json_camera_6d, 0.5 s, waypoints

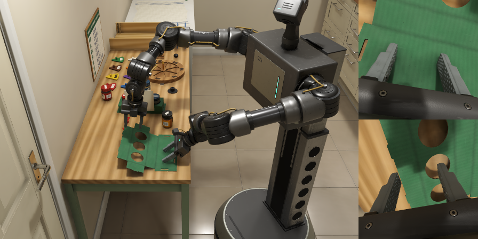R -210 25 1688, -13 80 58, 99 11 7, 55. L -62 161 1691, -76 53 39, 0 -59 81, 60. Base. Camera 1141, -1 -81 -59
{"right": {"position": [-0.210, 0.025, 1.688], "rotation": [0.007, -0.586, 0.811, 0.991, 0.111, 0.071], "gripper": 0.055}, "left": {"position": [-0.062, 0.161, 1.691], "rotation": [-0.654, -0.613, -0.443, 0.005, -0.589, 0.808], "gripper": 0.060}, "base": [0.000, 0.000, 0.000]}

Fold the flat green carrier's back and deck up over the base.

{"right": {"position": [-0.221, 0.038, 1.697], "rotation": [0.011, -0.587, 0.810, 0.993, 0.103, 0.061], "gripper": 0.075}, "left": {"position": [-0.062, 0.171, 1.696], "rotation": [-0.677, -0.597, -0.430, 0.008, -0.590, 0.807], "gripper": 0.060}, "base": [0.000, 0.000, 0.000]}
